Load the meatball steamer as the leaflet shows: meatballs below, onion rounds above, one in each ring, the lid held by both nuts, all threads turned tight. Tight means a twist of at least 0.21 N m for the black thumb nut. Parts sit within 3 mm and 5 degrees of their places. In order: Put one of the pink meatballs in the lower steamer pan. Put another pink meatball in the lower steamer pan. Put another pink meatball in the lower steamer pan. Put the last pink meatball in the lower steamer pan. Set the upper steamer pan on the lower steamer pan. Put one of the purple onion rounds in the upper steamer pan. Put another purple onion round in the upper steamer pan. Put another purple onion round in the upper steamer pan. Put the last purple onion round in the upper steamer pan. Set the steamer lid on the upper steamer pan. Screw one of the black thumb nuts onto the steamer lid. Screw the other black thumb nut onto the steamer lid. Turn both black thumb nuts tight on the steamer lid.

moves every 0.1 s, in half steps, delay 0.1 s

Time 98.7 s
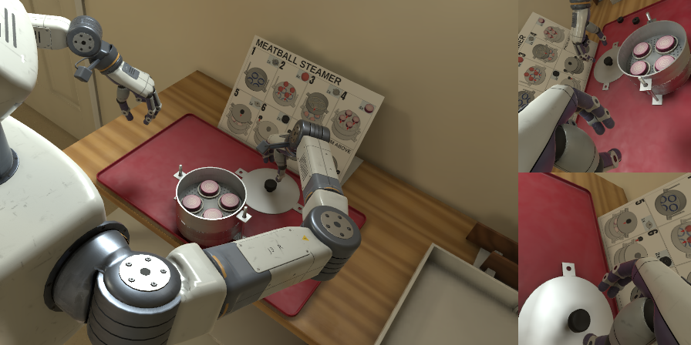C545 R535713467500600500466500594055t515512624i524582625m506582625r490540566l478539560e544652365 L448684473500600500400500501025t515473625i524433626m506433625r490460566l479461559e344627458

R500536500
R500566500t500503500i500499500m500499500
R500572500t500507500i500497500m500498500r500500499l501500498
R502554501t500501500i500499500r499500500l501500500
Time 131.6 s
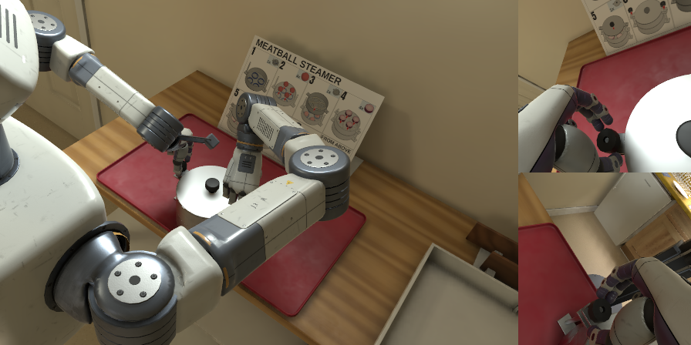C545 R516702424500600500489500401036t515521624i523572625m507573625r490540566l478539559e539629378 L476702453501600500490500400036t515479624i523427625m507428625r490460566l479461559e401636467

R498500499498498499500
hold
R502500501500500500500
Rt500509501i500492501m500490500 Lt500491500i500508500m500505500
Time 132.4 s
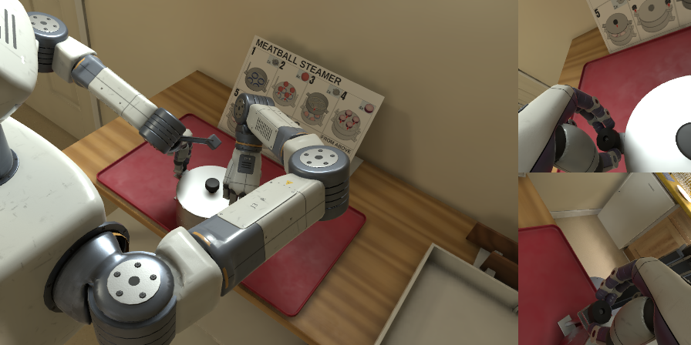C545 R516702424500600500489500401027t515525624i523568626m507568625r490540566l478539559e539629378 L476702453500600500490500401026t515474624i524434625m507433625r490460566l479461559e402636467

Rt500502500i500497500m500497500 Lt501490498i500505499m499502499r500500498l500500499
R500500500500502500500t500504499i500497499m500498499 Lt501487497r500500497l500500497
R500500500t501510497i499493498m499495498r500500498l501501498 L500500500500502500500t500490498l501500497
R500500500500518500500t502517495i499490497m499493497r500500497 L501500503500518500500t500490498i499505499m500503499r500500497
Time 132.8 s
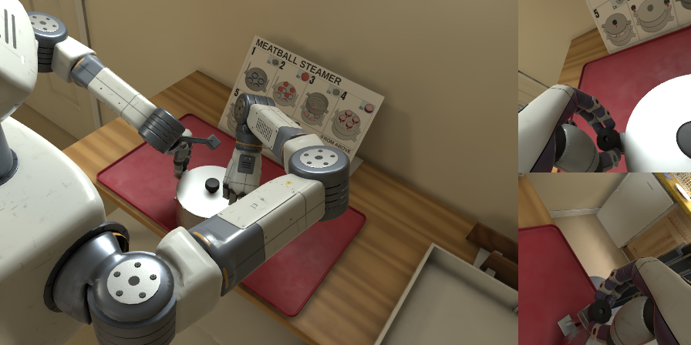C545 R516702424500600500488500401023t515527624i524565625m506566625r490540565l479539559e539629378 L476702453500600500489500401023t515472624i524435625m506434625r490460564l479461557e401636467

R499500502500560500500t502518495m500493498l501500497e516506481 L501502503500560500500t501489497i499506498m500504498r500500497l501499498e447474511
R500500500500598500500m500493498r500500497l500500498 L501502503500598500500t501487496i499506498l500500498
R500500500500616500500t502512497i499493498m500495498r500500497l500500498e545508447 L499500502500618500500t501485496m500504499r500500497l500500498e400460507
R500500500502616501500l500500498 L499500502500616500500t501484495i499507498m500505498l500500498
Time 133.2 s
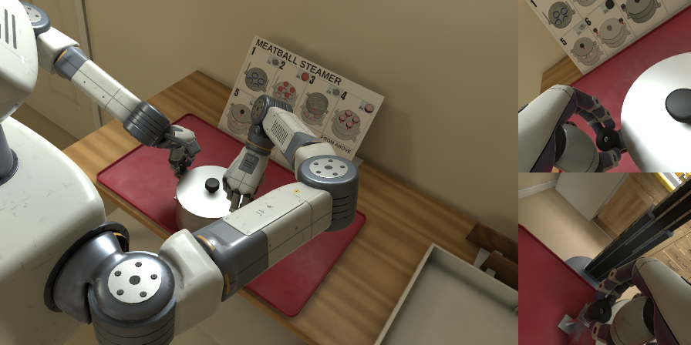C545 R516702424501600500429500430022t515528624i524565625m506566625r490540561l479540555e544631371 L476703453499600500429499429022t516472624i524435625m506434624r490460560l479461554e388630469

R502500501502608501500t502514496m500494498r500500497l501501498 L501500503498610499500t500484495r500499497l500499498
R502500501501600503500t501511497m500495499l501501498e548502424 L501502503498602499500r500499497l500499498e463442497
R499500502501580503500t502513496i498493498r500501497l500501498 L501500503499582497500i498508498
R500500500502562501500t502511497l500500498 L502500501499562497500
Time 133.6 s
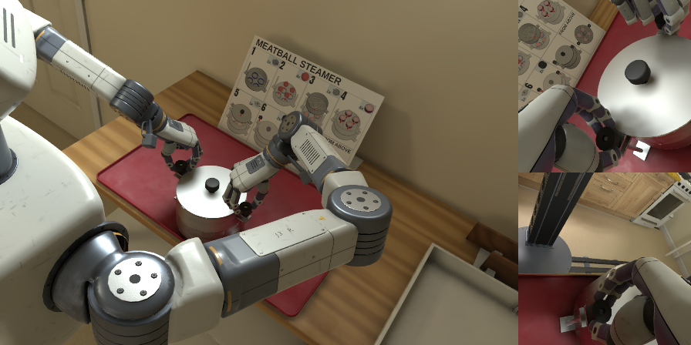C545 R516703424500600500402500481022t515528624i524565625m506566625r490541559l479541553e554632357 L475703453499600500402499481021t516471624i524436625m505435624r490459558l479460552e379620468

R500500500500550500500t502512497r500501498l500501498 L502500501498552499500m501505499r500499499l500499499
R499500502500548500500i499494498e517492462 L503500504500550500500
R501500503502548501500r500501499l500501499 L503500504500548500500e509494500
R502500501502552501500 L504500502501552498500t499484496r499499499
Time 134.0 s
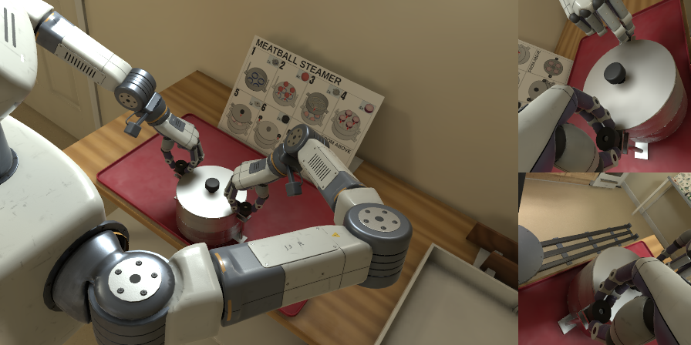C545 R516703424500600500401500517022t515528624i524565625m506565625r490542557l478542551e557630348 L476703453499600500401499516022t516472624i524436625m506434625r490458557l478459551e382614468

R500500500500556500500e516484456 L502500501498556499500
R499500502500558500500r499501499 L502500501498560499500
R501500503502558501500e512470468 L503500499498560499500
R502500501502556501500e506456479 L504500497498558499500e510534503
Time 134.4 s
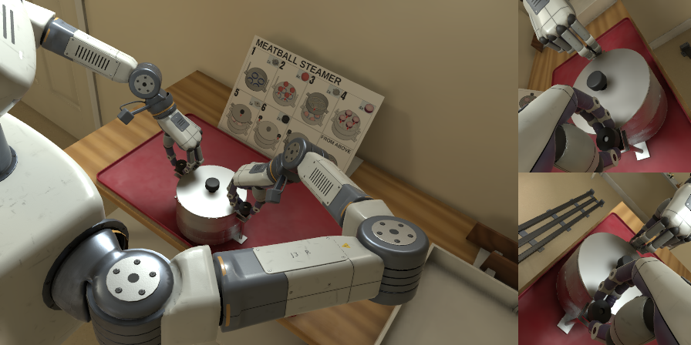C545 R516703424500600500416500554022t515528624i524565625m506565625r490543556l478542551e560626341 L476703454500600500415500553022t515472624i524436625m506434625r490457556l478459551e381624469

R502500501500556500500 L504500497498556499500
R502500501500556500500 L504500497500556500500
R502500501500556500500e490432511 L504500497499556502500
R502500501500552500500e486434518 L504500497499554502500
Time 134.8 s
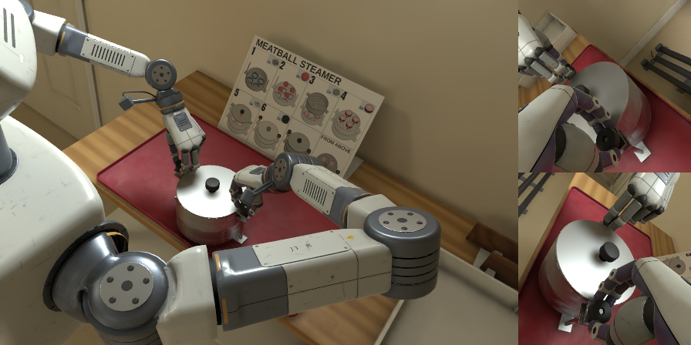C545 R516703424501600500443501582022t515528624i524565625m506565625r490543556l478542551e560615340 L476703454500600500442500581022t515472624i523436625m506435625r490457556l478459551e388629469

R500500500499546502500e490460511 L504500497498550499500
R498500499499544502500e505508491 L504500497498546499500
R497500501499544502500t502514497i498494499m500495498e514546478 L504500497500544500500
R499500502502544501500t503516496i498493499m500494498e515564474 L505500496499544502500
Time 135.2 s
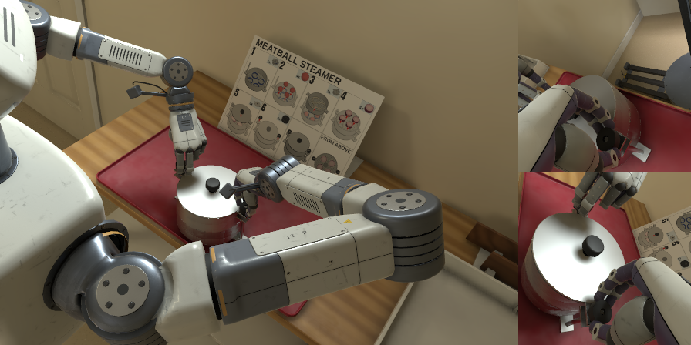C545 R516703424500600499471501596022t514528624i524564625m506565625r490543556l478542551e560614339 L476703454500600500471500596022t516472624i524436625m506435625r490457556l478459551e396631468

R500502500500552500500t504518495m500493497 L503500495499552502500
R502502501500572500500i499493498 L502500496500572500500
R502502501500592500500 L502500496500590500500
R502500501501608498500 L503500495500606500500
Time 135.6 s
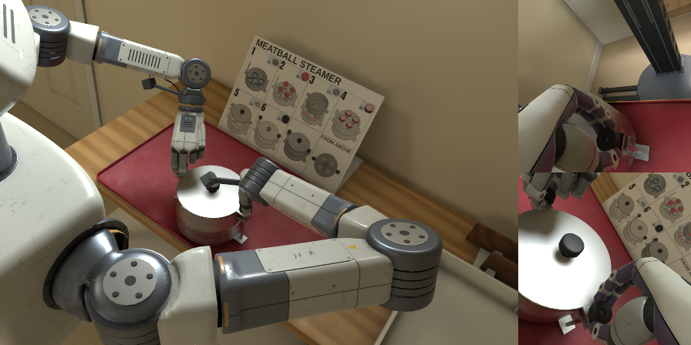C545 R516703424500600500527501596022t514528624i524564625m507565625r490543556l478542551e561626338 L476703454501600500527500596022t516472624i524436625m506435625r490457556l478459551e408632466

R502502501501614498500e473544578 L503500495501614503500t498483495i499507498e586494472
R501502503500620500500 L503500495501618503500
R499500502500616500500e456536594 L502500496499614502500e562482476
R498500499498578499500 L502500496499578502500
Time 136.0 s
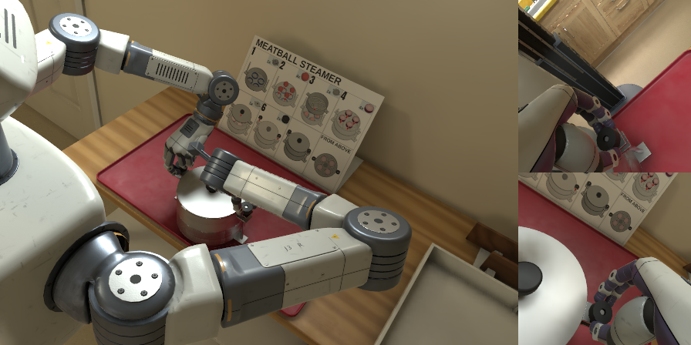C545 R516703424499600501583500556021t513528624i524564625m507565625r490543556l478542551e555634354 L476703453501600500582500557022t516472624i524436625m506434625r490457556l478459551e423631461

hold
R498500499498508499500 L500500496502508501500
Rt506517495i499492498
hold
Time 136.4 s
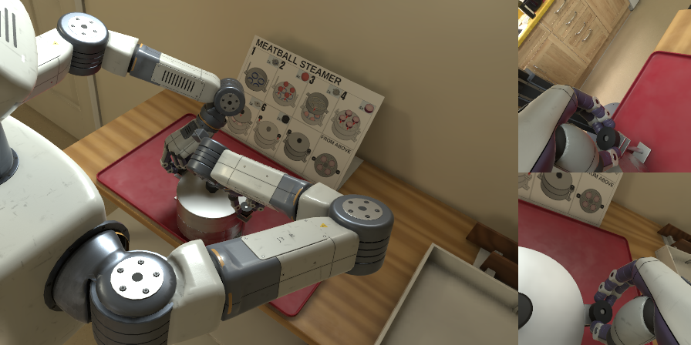C545 R516703424500600501590500543021t513528624i524564625m507566625r490543556l478542551e553635358 L476703453500600500590500543022t516471624i524435625m506434625r490457556l478459551e425630460

Rt505515496i499493498m500493498 Lt497487496i499507498m500504498
Rt502506499i499497499m500497499 Lt499494498i499503499m500502499
Rt499499500i500501500m500501500 Lt500501500i500499500m500499500
Rt499497500i500503500m500503500 Lt500503500i500497500m500497500
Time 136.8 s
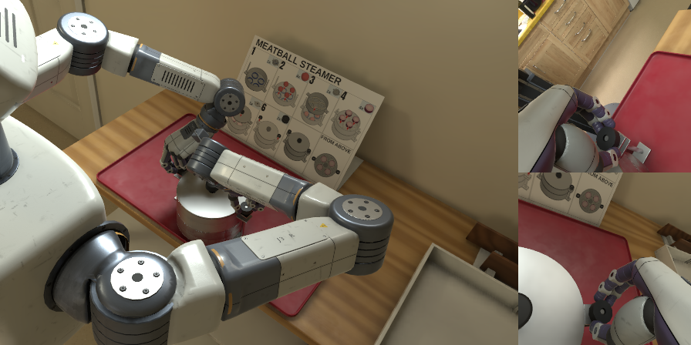C545 R516703424500600501590500543023t513528624i524565626m507567625r490543556l478542551e553635358 L476703453500600500590500543024t516472624i524434625m506433625r490457556l478459551e425630460

R500500500498496499500t500495500i500505500m500505500 L501500498500496500500t500505500i500496500m500495500
R501502498498462499500t501494500i500507500m500506500r500500503l500499503 L501500498500460500500t499506500i499494500m500494500r500501502l500500502
R501502498498418499500t502496500i500505500m500503500r500499504e534472434 L500500500500416500500m500497500r500502506l500501503e460512517
R502500496497390501500r500498507l501498506 L499500502500390500500l501503504
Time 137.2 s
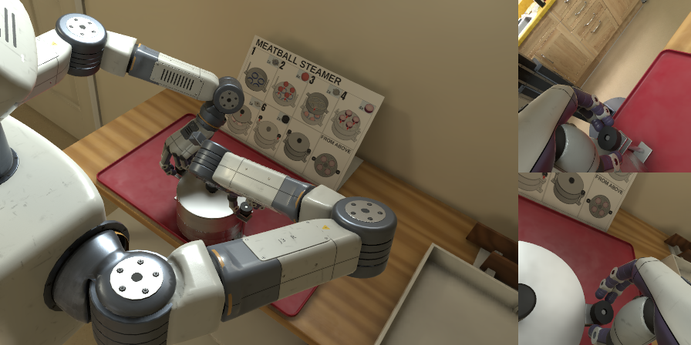C545 R516703424500600500576500566035t514522624i524572626m507573625r490542558l478541553e556633352 L476703453500600500575500566035t515478624i524428625m507428625r490459559l478459553e421631461

R502498496499382502500l500499503e537464406 L499500502500384500500l501502505e425508527
R502498496500388500500r500501503l500500503 L499500502500388500500r500500502l500500503
R501500498502396501500r500500502l500500502 L499498502500398500500r500500502l500500503
R500500500502410501500r500500502e505440478 L497498501498410499500r500500502e418498519
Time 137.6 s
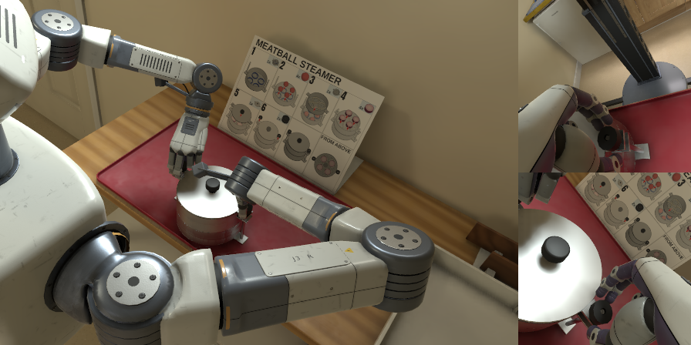C545 R516703424501600499508501600036t515521624i524572626m507572625r490541563l478540557e561626337 L476703453499600500508500600037t515479624i523427625m507428625r490460563l478461557e406633466

R504498502501428503500 L497500501498428499500r500500502l501500502
R504498502500444500500r500500501l501500501 L497500501499444497500r500500502
R503500499500452500500r500499501 L500500500501452498500
R502500501500454500500e495484509 L500498500500452500500e458490503
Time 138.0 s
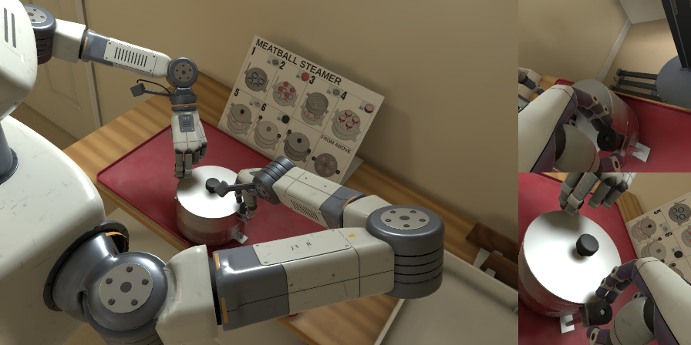C545 R516703424501600500461501592036t515521624i524572626m507572625r490540566l479540559e560614339 L476703453500600500461500592037t515479624i523427625m507428625r490460566l479461559e394632468

R504498502500454500500l500499501 L500500500500452500500
R502500501499448502500 L500500500500448500500
R500500500499444502500 L500500500500444500500
R498500499500440500500 L500500500501442498500e462474500
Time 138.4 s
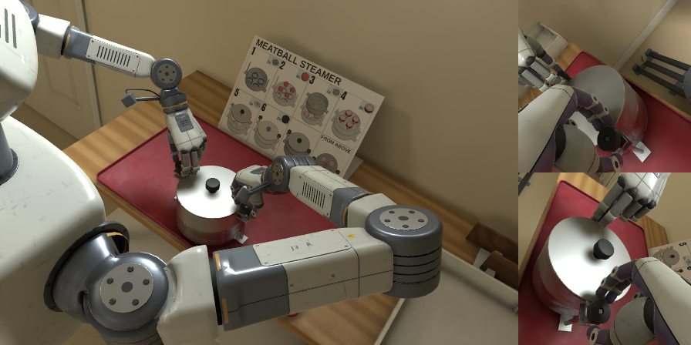C545 R517703424500600499435501576036t515521624i524572626m507572625r490540566l478539560e561620338 L476703453499600500433500575037t515479624i523427625m507428625r490460566l479461559e385630469

R498500499502440501500 L497500501501444498500
R498500499502444501500 L498500499500446500500t500499500e476460499
R500500500500446500500 L500500500500446500500e487450498
R502500501500446500500 L502500501500446500500
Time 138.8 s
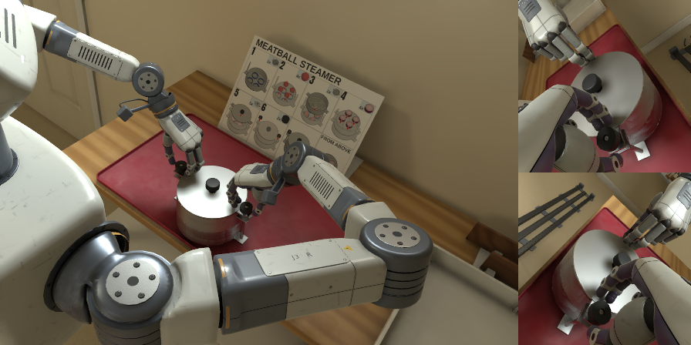C545 R516702424500600500410500544036t515521624i524572626m507572625r490540566l478539560e560628342 L476703453500600500410500544036t515479624i523427625m507428625r490460566l479461559e381622469

R500502500500448500500 L500500500500448500500
R499500502500450500500 L500498500500450500500
R499500502498454499500e483504541 L499498497500454500500e509470496
R500500500498454499500 L499500497500454500500e488514501
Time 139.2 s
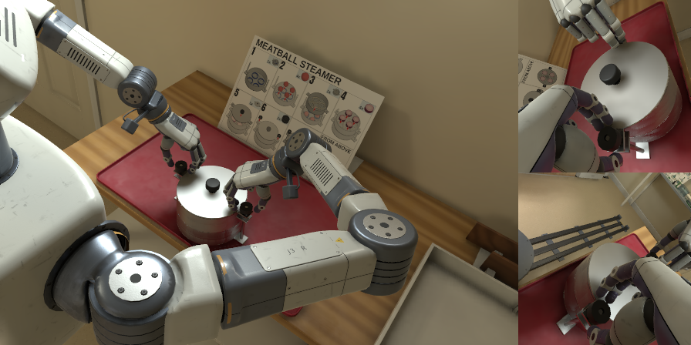C545 R516703424500600500400500506036t515521624i524572626m507572625r490540566l478539560e557631350 L476702453499600500400499507036t515478624i523427625m507428625r490460566l479461559e383611468

R500500500500456500500 L500502500500454500500e470552505
R499500502500456500500 L501500503500454500500e473566504
R499502502500448500500 L499500502500446500500
R500500500499426497500e465502563 L500500500500426500500
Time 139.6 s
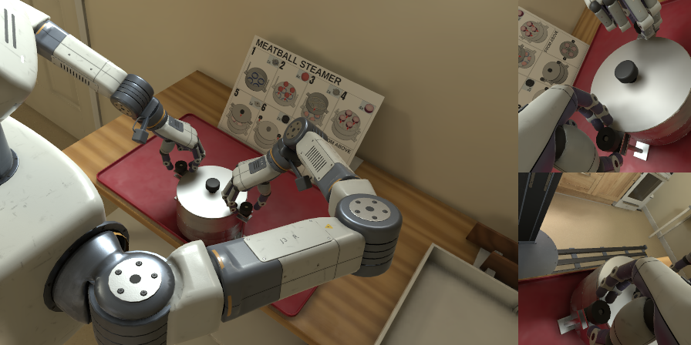C545 R516702424500600500403500477036t515521624i524572626m507572625r490540566l478539560e553632358 L475703453499600499403499477036t515478624i523427625m507428625r490460566l479461559e378623468

R501500498499408497500 L502498501501408498500
R502500501499396497500e449490573 L502498501503394499500
R499502502498388499500 L502500501502386501500
R499500502498382499500e448484561 L503500499502382501500
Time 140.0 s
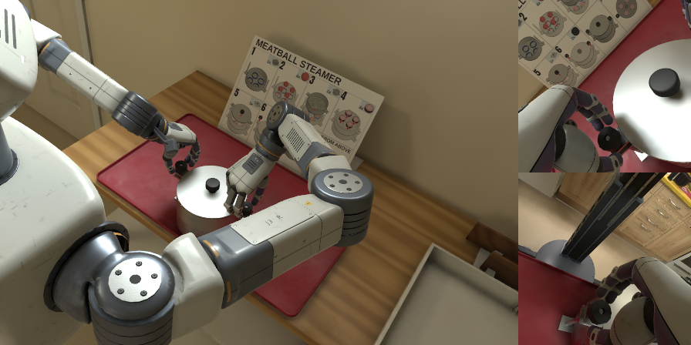C545 R516702424500600500442500419036t515521624i524572626m507572625r490540566l478539560e544631372 L476702453500600499442500419036t515478624i523427625m507428625r490460566l479461559e388631469

R501502498498390499500 L501502498502390501500
R502500501499428497500 L499500497501428503500
L499502497501470503500
hold
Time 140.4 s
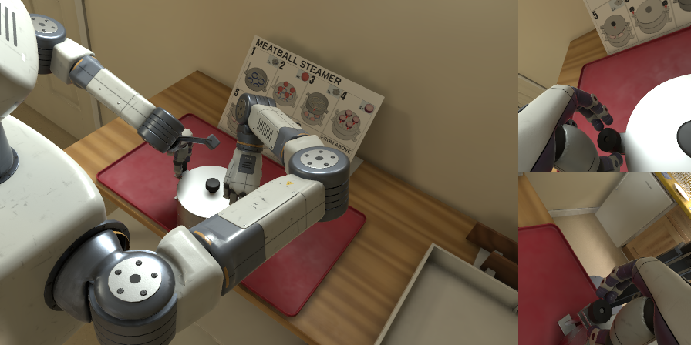C545 R517703424500600500490500401036t515521624i524572626m507572625r490540566l478539560e538630378 L476702453500600500490500400036t515478624i523427625m507428625r490460566l479461559e401637467

R498500499500500500500
hold
Rt500510500i500495500m500495500 Lt500490500i500510500m500510500
L503502499t500496500i500502500m500501500
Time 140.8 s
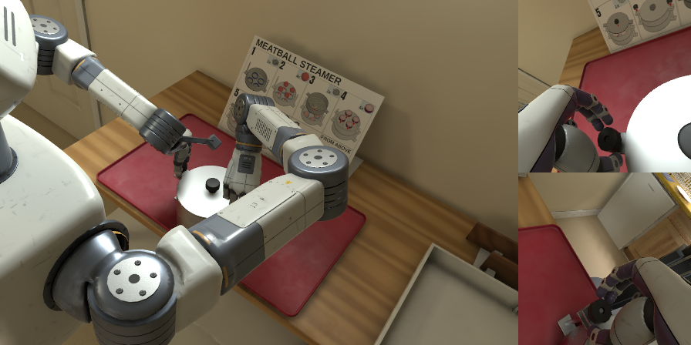C545 R516703424500600500490500401033t515523624i524571626m507571625r490540566l478539560e538630378 L476703453500600500490500400032t515476624i523429626m507430625r490460566l479461559e402637467

Rt500504500i500494500m500495500 L503502499498502499500t500497500i500504500m500503500
R500500500500502500500t500499500i500494500m500495500 Lt500498500i500501500m500501500
Ri500495500m500495500 L499500502500502500500t501491498i500506499m500505499r500500499l500500499
Rt501507498i499498499m500498499l501500499 Lt502485496i499508498m499507498r500500497l500500497
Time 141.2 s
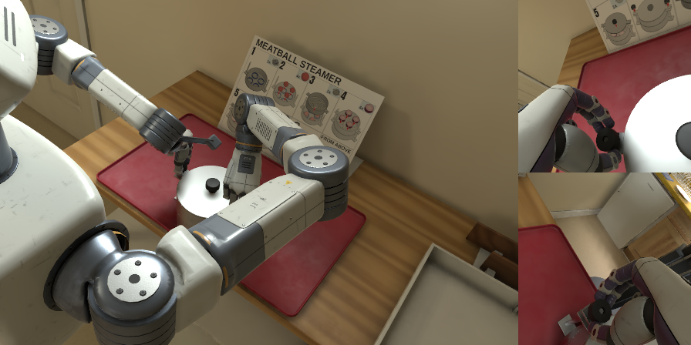C545 R516703424500600500489500401025t514525625i524565626m507566626r490540566l478539560e539630378 L476703453500600500489500401025t515473625i524434625m507434625r490460566l479461559e401637467

R502500501500502500500t501514497i499497498m499497498r500500497l501500497
R501500503t502519495i499494498m499495497 L501500503500502500500t501486496i499507498m500507498r500500497l501499497
R500500500500526500500r500500497l501500497e508498493 L501500503500526500500t502485496i499507498r500500497l501499498e482484504
R498500499500570500500i499492498m500493497r500500497l501501497 L499500502500570500500t502483495i499508498l501499498
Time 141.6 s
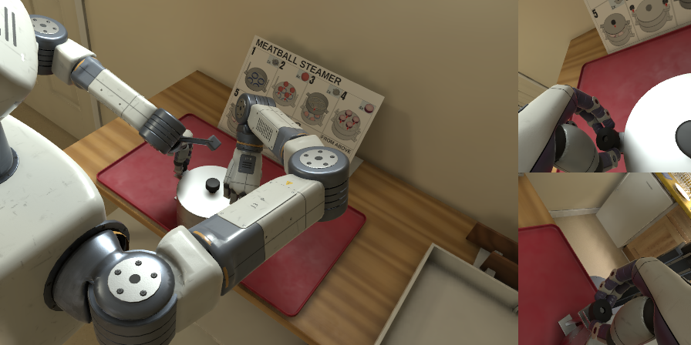C545 R516703424500600500483500401022t515529624i524566625m506566625r490540563l479539557e539630377 L476703453500600500483500401022t515472624i523435625m506435625r490460562l479460555e400636467

R501498498502604501500m500492497e538512457 L500500500500604500500r500499497l500500498e410466512
R501500498502616501500t502516495r500500497l500500498 L500500500500618500500l500500498
R500500500500612500500r500501497l500500498e552506430 L501500498498614499500r500499497l500500498e414460501
R500498500499606502500 L501502498498608499500
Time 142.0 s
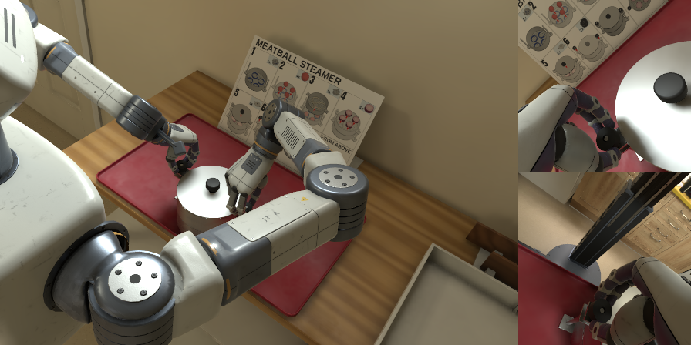C545 R517703424501600500420501440021t514529624i524565625m506566625r490540560l479540554e548632367 L476703453499600500420499440022t515472624i523435625m507435625r490459559l478459553e383629469

R500498500501598503500e546498423 L501502498498598499500t500484496m499507498r500499498l500499498e468440497
R498498499502578501500r500501498l500501498 L501500498498578499500
R498498499502560501500 L501500498498560499500
R498498499502550501500 L501502498498550499500r500499499
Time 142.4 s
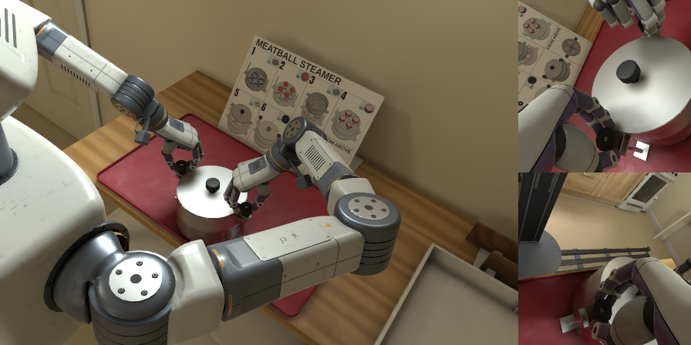C545 R517703424500600500400500497021t515529624i524565625m506566625r490541557l478541551e555632354 L476703453499600500400499497022t514473624i523436625m506436625r490458557l478459551e379618468

R498498499502548501500t502517495r500501499l500501499e518492460 L500500500500550500500
R498498499500550500500 L502500501500550500500e506506501
R498498499500554500500 L502502501500554500500
R497498501502556501500r499501499 L500500500498556499500
